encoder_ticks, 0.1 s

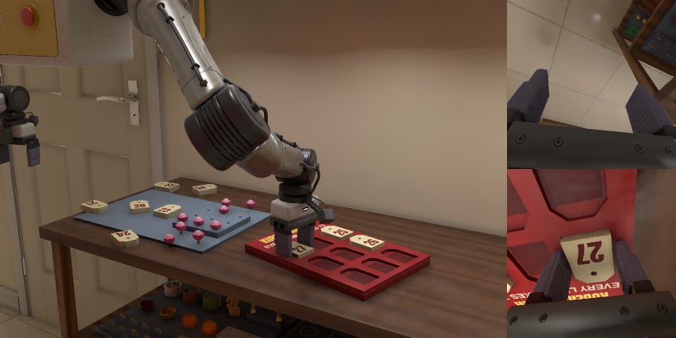R joints -37 44 4 110 40 -71 116, 203 -458 34, 0 0 -100, -97 26 0, 55. L joints -37 19 22 131 28 -98 10, 180 400 118, 0 0 -100, 22 -98 0, 94. Torso joints 490. Camera -797 -981 499, 82 51 -26, 53 -85 -1
1629,2553,2098,3297,2504,1241,3369,55,1631,2268,2295,3535,2370,930,2157,94,490

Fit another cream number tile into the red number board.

1615,2560,2117,3325,2511,1224,3383,55,1631,2267,2294,3535,2370,930,2157,94,491
